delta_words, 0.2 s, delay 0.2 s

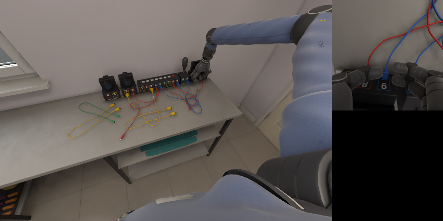R 260 641 889, -9 99 13, -91 -3 -41, 18, tips 0 -21 159, 15 19 160, -15 20 160. Base. Head -19 49. Camera 709, 0 76 65, 100 0 0

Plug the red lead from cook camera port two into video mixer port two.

R left 9 up 13 near 66 tipnear 3 ccw 39 tipright 1 close 1t500501500i500500500m500501500 B500500500
